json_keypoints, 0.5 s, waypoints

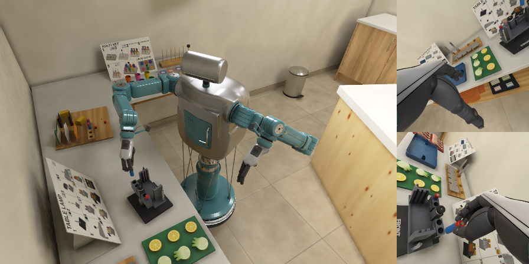R 581 -23 233, 2 2 -100, 83 56 3, 10, tips 15 33 124, 24 58 125, 6 59 125. L 310 420 302, 0 0 -100, -100 0 0, 96, tips 15 12 123, 21 -106 124, 4 -106 125. Base. Camera 992 698 1129, -59 -47 -66, -65 76 3
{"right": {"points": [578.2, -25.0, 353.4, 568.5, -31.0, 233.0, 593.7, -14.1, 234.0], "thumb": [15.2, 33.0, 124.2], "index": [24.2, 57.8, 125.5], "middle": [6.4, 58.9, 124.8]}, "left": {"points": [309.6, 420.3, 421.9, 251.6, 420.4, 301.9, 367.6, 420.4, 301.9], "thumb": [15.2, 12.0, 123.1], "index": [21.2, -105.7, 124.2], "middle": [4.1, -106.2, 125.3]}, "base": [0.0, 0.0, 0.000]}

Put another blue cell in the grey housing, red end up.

{"right": {"points": [579.9, -14.3, 321.3, 575.2, -16.9, 201.1, 591.8, -5.7, 201.8], "thumb": [15.2, 40.0, 122.2], "index": [23.2, 54.8, 124.4], "middle": [6.4, 55.9, 122.8]}, "left": {"points": [309.2, 419.7, 421.9, 251.2, 419.7, 301.9, 367.2, 419.7, 301.8]}, "base": [0.0, 0.0, 0.001]}
